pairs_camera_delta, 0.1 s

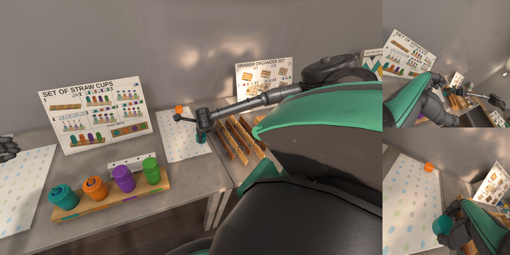R 49 42 738, -1 73 68, 21 -67 72, 42, tips 15 18 124, 24 75 125, 6 75 125, -10 42 56, -22 41 51. L -383 63 290, 99 -4 14, 14 67 -73, 82, tips 15 2 124, 21 -95 125, 4 -95 125, -12 -96 122, -27 -93 108. Base. Head -44 42. Camera 612, 1 -73 -68

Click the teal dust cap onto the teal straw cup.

R: position x=+0 y=+0 z=+0 grip=-15 thumb thumb_x=+3 thumb_y=+35 thumb_z=-11 index index_x=-2 index_y=-20 index_z=-5 middle middle_x=+0 middle_y=-18 middle_z=-6 ring ring_x=+0 ring_y=+0 ring_z=+0 little little_x=+1 little_y=-1 little_z=+1 | L: position x=+0 y=+0 z=+0 grip=-1 thumb thumb_x=+0 thumb_y=+0 thumb_z=+0 index index_x=+0 index_y=+1 index_z=+0 middle middle_x=+0 middle_y=+0 middle_z=+0 ring ring_x=+0 ring_y=+0 ring_z=+0 little little_x=-1 little_y=-4 little_z=-2 | base forward=+3 left=+0 turn_left=+0.6 | head pan=+0.1 tilt=+0.0
